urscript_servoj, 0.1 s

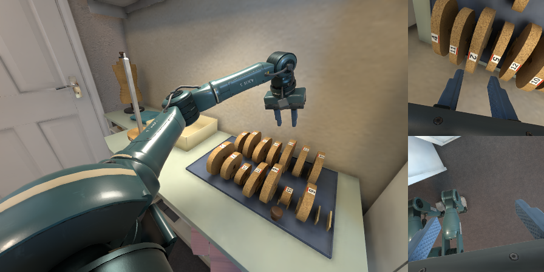R joints 0 106 30 120 -60 106 -141, 300 -358 222, 0 0 -100, 0 -100 0, 110. L joints 101 40 -78 70 -94 86 44, 630 257 216, 41 -13 -90, -18 96 -22, 36. Torso joints 248. Base. Head 50 28. Camera 88 70 424, 57 68 -47, 77 -64 0
servoj([-0.0005, 1.8511, 0.5225, 2.1014, -1.0491, 1.8490, -2.4608]) # right
rq_move(0) # right
servoj([1.7680, 0.6951, -1.3623, 1.2204, -1.6416, 1.5020, 0.7662]) # left
rq_move(171) # left
set_torso([0.248])
set_base([0.000, 0.000, 0.0000])
set_head([0.8721, 0.4903])

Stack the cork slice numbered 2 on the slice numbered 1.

servoj([-0.0004, 1.8508, 0.5226, 2.1010, -1.0481, 1.8493, -2.4607]) # right
servoj([1.7728, 0.4708, -1.4262, 0.8971, -1.6853, 1.5457, 0.6237]) # left
set_head([0.8706, 0.4895])
